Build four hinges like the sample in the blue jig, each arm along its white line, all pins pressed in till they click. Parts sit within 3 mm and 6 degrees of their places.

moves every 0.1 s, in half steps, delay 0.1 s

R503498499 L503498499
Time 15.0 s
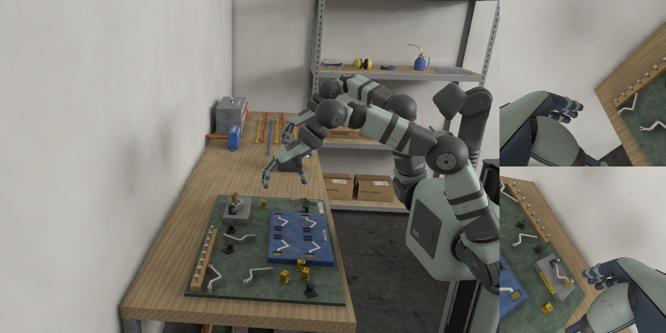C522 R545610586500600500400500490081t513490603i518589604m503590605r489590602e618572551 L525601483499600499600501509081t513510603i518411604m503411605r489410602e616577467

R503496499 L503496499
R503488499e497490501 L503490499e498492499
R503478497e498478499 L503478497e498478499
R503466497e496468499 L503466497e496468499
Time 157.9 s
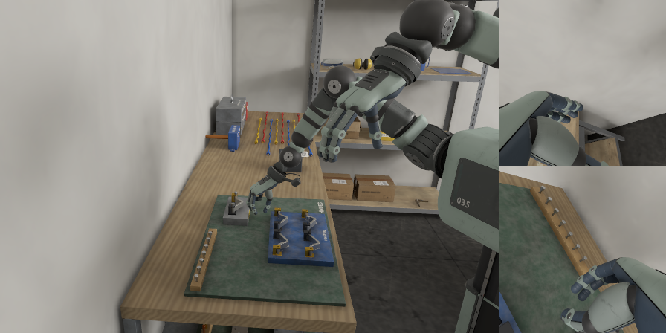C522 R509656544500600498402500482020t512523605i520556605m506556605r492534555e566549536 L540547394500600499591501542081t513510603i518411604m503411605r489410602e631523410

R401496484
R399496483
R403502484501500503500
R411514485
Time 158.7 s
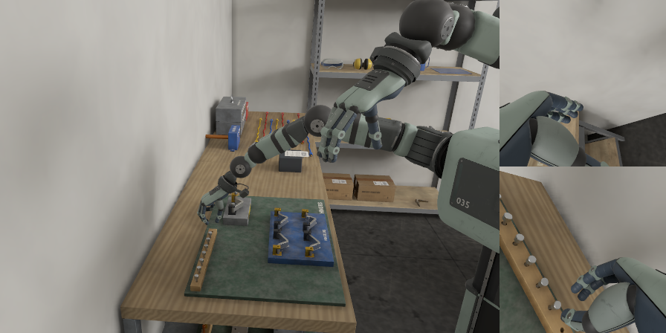C522 R472666538500600499402500481020t512523605i520556605m506556605r492534555e553579530 L540547394500600499591500542081t513510603i518411604m503411605r489410602e631522410

R501524498
R505510498
hold
hold
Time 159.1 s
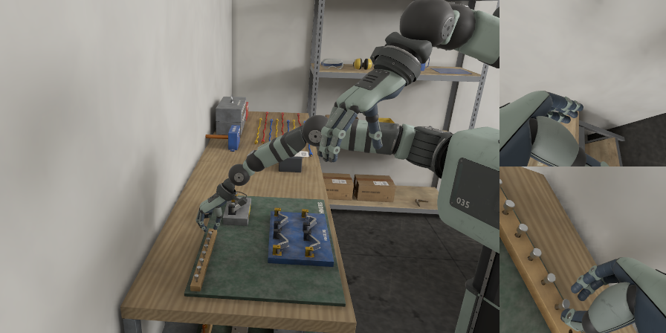C522 R471670538500600500402500481020t512523605i520556605m506556605r492534555e553583530 L540547394500600499591501542081t513510603i518411604m503411605r489410602e631522410

hold
hold
hold
R503496497
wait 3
R505506498
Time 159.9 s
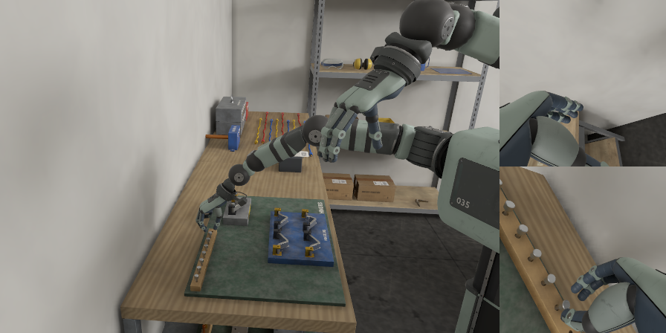C522 R471670537500600500402499481020t512523605i520556605m506556605r492534555e553583530 L540547394500600499591500542081t513510603i518411604m503411605r489410602e631522410

R505514498t500502500i500499500m500499500
R504518500501500498500t500506500i500495500m500496500
R504516500
R505508498t500505500i500495500m500496500
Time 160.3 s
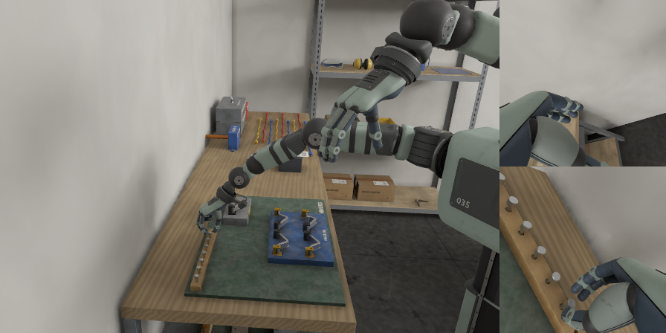C522 R471673537500600500402500481017t512525605i520554605m506555605r492534555e553585530 L540547394500600499591501542081t513510603i518411604m503411605r489410602e631522410

R505500498t500504500i500495500m500496500
Rt500503500i500496500m500496500
Ri500499500m499500500
Rt501506498i499499499m499499499r500500499
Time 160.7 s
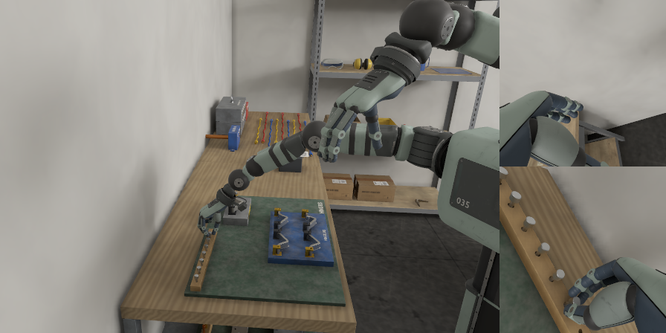C522 R472675537500600500402500481007t512530605i520548606m506550605r492534555e553587530 L540547394500600499591500542081t513510603i518411604m503411605r489410602e631522410

Rt501510496i499497498m500497498r500500497
Rt501511496i499495498m500495498
Ri499494498
R504494500m500494498r500500498
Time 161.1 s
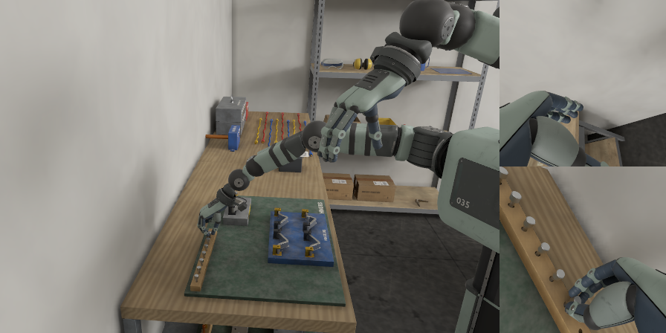C522 R472675537500600500402500481004t513533604i520549605m505550605r492534553e553587530 L540547394500600499591501542081t513510603i518411604m503411605r489410602e631522410

R504482500r500500498
R505466498m500495498r500500498
R510448495
R522438498t500509497r500500498
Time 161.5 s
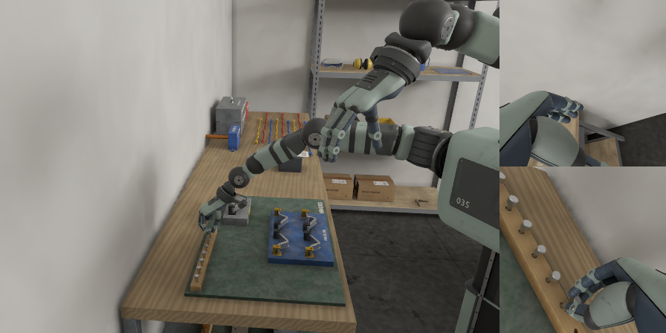C522 R472670537500600500402500481004t513532604i520548605m506550605r492534550e553580530 L540547394500600499591500542081t513510603i518411604m503411605r489410602e631522410

R548450497500498500500
R574472498500496500500
R592488499500494500500i499496499r500501498
R603496499500494500500
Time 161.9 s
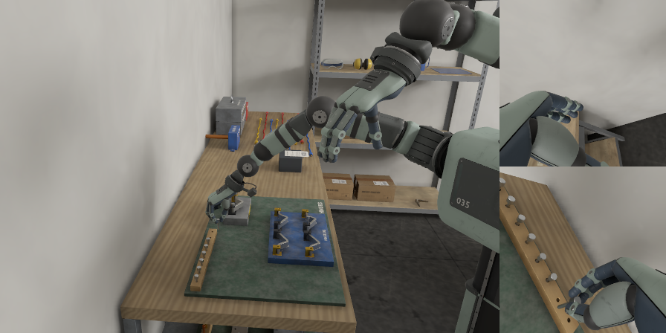C522 R483661537500600500402500479004t513532604i520548605m506550605r492534549e557563531 L540547394500600499591500542081t513510603i518411604m503411605r489410602e631522410

R608498498500494500500
R608498498500494500500
R606498498498494499500r500501500
R606498498498494499500
